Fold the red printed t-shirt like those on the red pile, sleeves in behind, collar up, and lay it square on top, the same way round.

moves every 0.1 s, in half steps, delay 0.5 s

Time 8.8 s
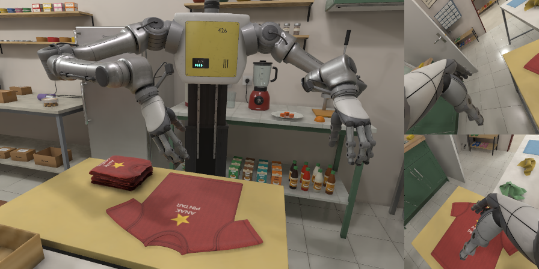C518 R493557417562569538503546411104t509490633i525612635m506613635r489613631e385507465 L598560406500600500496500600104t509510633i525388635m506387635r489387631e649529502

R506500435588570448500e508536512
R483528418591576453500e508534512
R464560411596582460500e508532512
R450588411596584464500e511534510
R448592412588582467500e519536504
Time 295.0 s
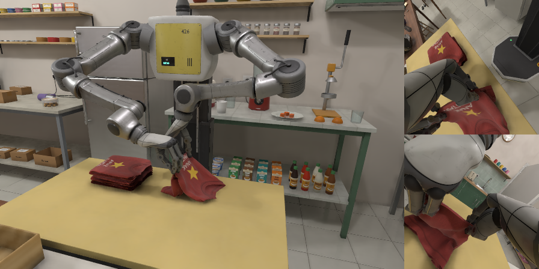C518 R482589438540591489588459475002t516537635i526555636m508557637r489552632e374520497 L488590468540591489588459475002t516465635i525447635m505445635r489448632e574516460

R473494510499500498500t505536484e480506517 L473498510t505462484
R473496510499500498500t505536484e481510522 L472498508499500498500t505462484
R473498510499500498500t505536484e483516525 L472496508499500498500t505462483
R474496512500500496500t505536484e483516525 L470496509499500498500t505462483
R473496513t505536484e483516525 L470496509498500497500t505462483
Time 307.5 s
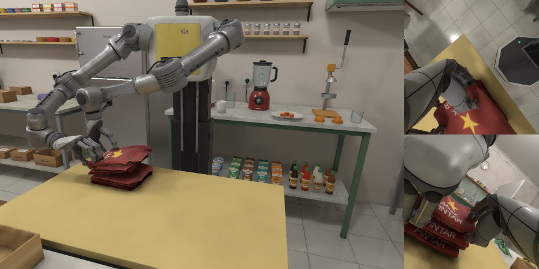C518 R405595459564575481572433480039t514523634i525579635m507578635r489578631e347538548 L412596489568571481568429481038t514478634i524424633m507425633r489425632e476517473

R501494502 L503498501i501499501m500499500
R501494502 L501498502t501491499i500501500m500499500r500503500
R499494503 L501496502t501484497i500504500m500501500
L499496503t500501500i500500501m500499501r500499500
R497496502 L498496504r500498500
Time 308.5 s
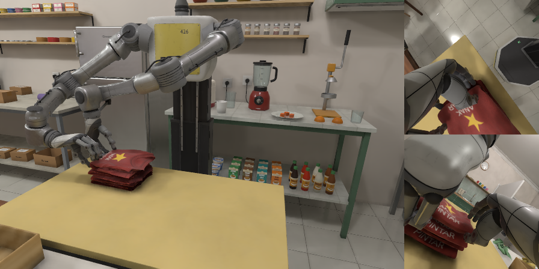C518 R404593459564575481572433480038t514524634i525578635m507578636r489579631e346537549 L410595489568571481568429481029t515469633i524424635m506424635r489423631e475516473

R489494505 L493494504m500501499
R489494505 L495494503i499501500
R489494505 L495494503
R490492506 L493492504
R490490506 L493490504
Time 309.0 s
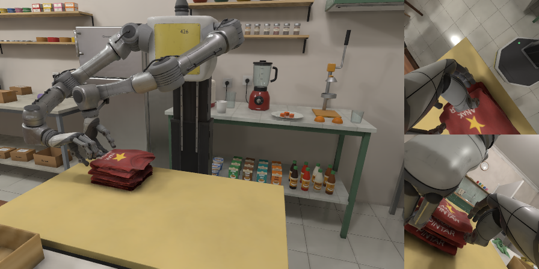C518 R401592460564575481572433480038t514524634i525578635m507578636r489579631e345536549 L408594490568570481568429481038t514476634i525422636m506422636r489422631e473516474

R489488505e495490496 L495488503
R489488505e495490496 L495486503e488484503
R491488504e496494498 L497488502e487480501
R495492503e500498496 L499492503e489488502
R499494503
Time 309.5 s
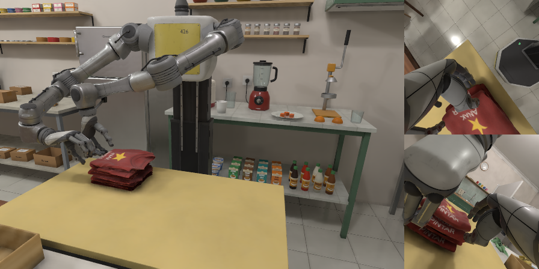C518 R398591461564575481572433480038t514524634i525578635m507578636r489579631e344535551 L406593490568570481568429481037t514476634i524423636m506423635r489422631e471515476

hold
hold
hold
Ri500501500 Lt500501500m500499500r500499500
R501494502t499496500i500504500m500504500r500504500 L503492501499500503500t499504500i500496499m500496500r500496500
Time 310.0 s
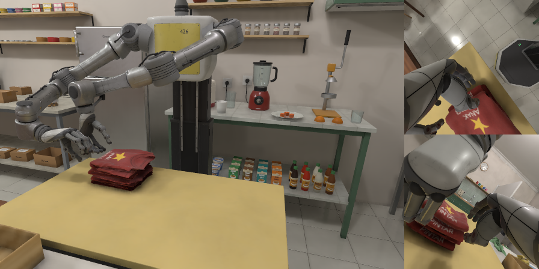C518 R395589462564575481572433480038t514524634i525578635m507578636r489579631e342533552 L404590491568570481568429481037t514476634i524423636m506423635r489422631e469512476

R501488502t499493500i500508500m500507500r500507500 L503484501t499508500i500492499m500492500r500493500
R501486502501500502500t498490500i500510500m500510500r500510500 L503478501502500503500t498510500i500489500m500490500r500490500e499484491
R499484503502502503500t498489500i500511500m500511500r500511500 L504478502502500503500t498511500i500489500m500489500r500489500e500474488
R497482502t498489500i500511500m500511500r500511500 L503476501500500504500t498511500i500489500m500489500r500489500e501474487
R498482504499500503500t498489500i500511500m500511500r500511500 L504476502500500504500t498511500i500489500m500489500r500489500e501474487
R498482504500500504500t498490500i500509500m500509500r500509500 L506474501502500506500t498510500i500490501m500490501r500490500
R497482502500502504500t499494500 L506474501i500494500m500494500r500494500
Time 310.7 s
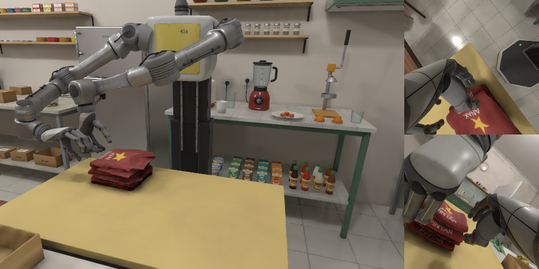C518 R395588462564575481572433480045t514520634i525581635m507582636r489582631e342532552 L404589491567571480569430481044t514479634i524419635m506419635r489418632e470511475

R497480502500502504500 L507474500503500505500
R496480505 L506472501502500506500
R496480505502502503500 L506472501502498506500e510484486
R496480505502502503500 L506472498502498506500e509474485
R493478504500502504500 L509472499502498506500e506468484
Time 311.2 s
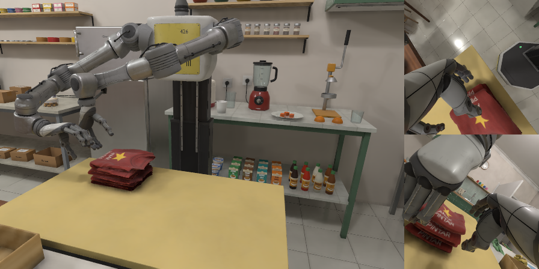C518 R393584462561577482574436478078t511504634i525599636m507598636r489599631e339529553 L404583491564574481572433480079t511496634i525401635m507401635r489401632e471504470

R493478504500502504500 L512470500502498506500e514468481
R493480504502502506500 L518470498503496508500e525478477
R492480505502504506500 L525468494504494509500
R493480507503508508500 L535466492502494511500
R491478508504510507500 L541466490502494511500
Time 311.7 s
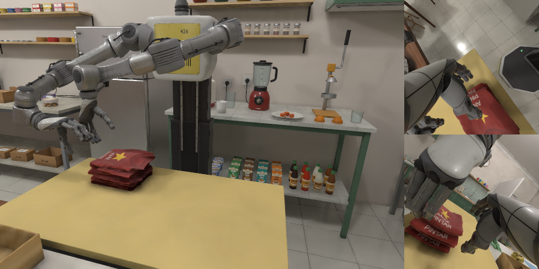C518 R391579463558579482575439476083t510501634i525601636m507601636r489601631e336524555 L405576490560578483575438479085t510500634i525399635m507399635r489399632e475500466

R491478508504510507500 L547468491504492509500
R488478508503510508500 L550470489504492509500
R487478509504508509500e486462511 L555472486504492509500
R488480510504508509500e487462509 L558476487501494509500
R489480509503510508500 L560482485501494509500
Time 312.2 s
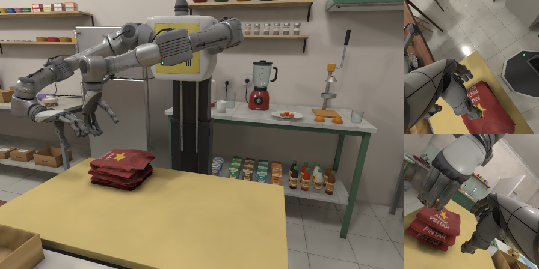C518 R388574464553583481578444472083t510501634i525601636m507601636r489601631e333518558 L410568489554583486581445481085t510500634i525399635m507399635r489399632e484493458

R488480510503510508500 L558486487504492509500
R488482510503510508500 L558490487503490508500
R487484509503510508500 L558494487500486507500
R488484508504510507500 L559496484500484507500
R489484509504510507500 L560496483499484506500
